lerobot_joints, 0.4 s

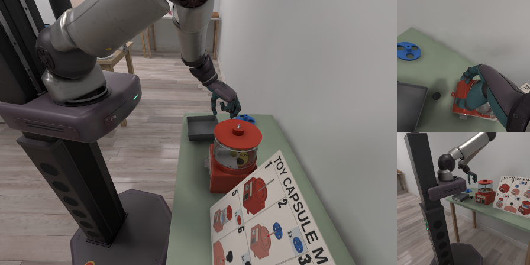R joints 13 63 65 124 61 -69 -60, 422 232 912, 1 0 -100, 100 2 1, 47, tips 15 16 124, 24 79 125, 6 78 125, -10 40 66, -22 39 60. Torso joints 744. Base. Camera 454 -388 1293, -15 77 -61, 98 22 3
{"j1.pos": 12.7, "j2.pos": 63.4, "j3.pos": 65.0, "j4.pos": 124.0, "j5.pos": 61.4, "j6.pos": -69.4, "j7.pos": -60.0, "grip.pos": 49, "thumb_x.pos": 15.2, "thumb_y.pos": 15.7, "thumb_z.pos": 124.5, "index_x.pos": 23.9, "index_y.pos": 78.5, "index_z.pos": 125.4, "middle_x.pos": 6.3, "middle_y.pos": 77.9, "middle_z.pos": 125.2, "ring_x.pos": -9.7, "ring_y.pos": 40.2, "ring_z.pos": 66.3, "little_x.pos": -21.6, "little_y.pos": 39.4, "little_z.pos": 59.6, "t1.pos": 743.7, "forward.pos": 0.0, "left.pos": 0.0, "turn_left.pos": 0.0}

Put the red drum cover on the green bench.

{"j1.pos": 26.0, "j2.pos": 52.1, "j3.pos": 76.1, "j4.pos": 123.5, "j5.pos": 79.1, "j6.pos": -71.7, "j7.pos": -64.4, "grip.pos": 49, "thumb_x.pos": 15.1, "thumb_y.pos": 15.2, "thumb_z.pos": 124.5, "index_x.pos": 23.9, "index_y.pos": 78.7, "index_z.pos": 125.4, "middle_x.pos": 6.2, "middle_y.pos": 78.5, "middle_z.pos": 125.2, "ring_x.pos": -9.8, "ring_y.pos": 40.6, "ring_z.pos": 65.7, "little_x.pos": -21.4, "little_y.pos": 39.4, "little_z.pos": 59.7, "t1.pos": 744.2, "forward.pos": 0.0, "left.pos": 0.0, "turn_left.pos": 0.0}
